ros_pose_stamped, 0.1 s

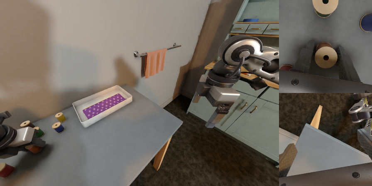R 330 -275 162, 0 0 -100, -97 23 0, 108. L 355 386 25, 27 6 -96, 23 -97 0, 39. Base. Camera 126 -12 422, 79 -11 -60, -14 -99 0
right_pose: {position: {x: 0.3302, y: -0.2748, z: 0.1622}, orientation: {x: 0.622, y: -0.783, z: -0.001, w: 0.002}}
right_gripper: {position: 0.1078}
left_pose: {position: {x: 0.3555, y: 0.3860, z: 0.0252}, orientation: {x: -0.984, y: -0.116, z: -0.138, w: 0.016}}
left_gripper: {position: 0.0389}
base: {forward: 0.0000, left: 0.0000, turn_left: 0.000}

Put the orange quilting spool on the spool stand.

left_pose: {position: {x: 0.3554, y: 0.3858, z: 0.0253}, orientation: {x: -0.984, y: -0.115, z: -0.138, w: 0.016}}
left_gripper: {position: 0.0369}
